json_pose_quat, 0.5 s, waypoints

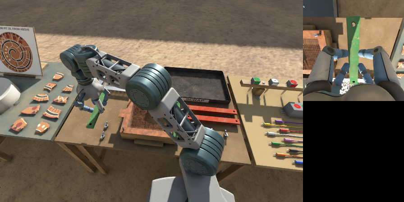R 400 490 142, 0 -1 -100, 68 73 -1, 43, tips 0 -31 156, 31 0 157, 0 31 156, -30 0 157. Base. Head 9 50. Camera 16 175 691, 64 10 -77, 16 -99 0
{"arm": {"position": [0.400, 0.490, 0.142], "rotation": [0.000, -0.364, -0.931, 0.004], "gripper": 0.043, "thumb": [0.000, -0.031, 0.156], "index": [0.031, 0.000, 0.157], "middle": [0.000, 0.031, 0.156], "ring": [-0.030, 0.000, 0.157]}, "base": [0.000, 0.000, 0.000], "head": [0.156, 0.872]}

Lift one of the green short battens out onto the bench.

{"arm": {"position": [0.386, 0.543, 0.048], "rotation": [-0.001, -0.364, -0.931, 0.001], "gripper": 0.028, "thumb": [0.000, -0.020, 0.152], "index": [0.012, 0.000, 0.148], "middle": [0.000, 0.012, 0.148], "ring": [-0.011, 0.000, 0.148]}}
